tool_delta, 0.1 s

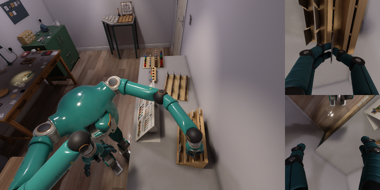R -252 675 187, 0 100 0, 68 0 73, 126, tips 0 -75 146, 12 74 147, -12 74 147. L 236 863 270, 19 98 -3, 97 -20 -17, 0, tips 0 6 145, 12 -8 146, -12 -8 146. Base. Camera 1041, -6 76 65, 100 8 0

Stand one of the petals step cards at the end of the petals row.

R500500500 L499499508500501500500t500474484i500524487m500522489 B500500500
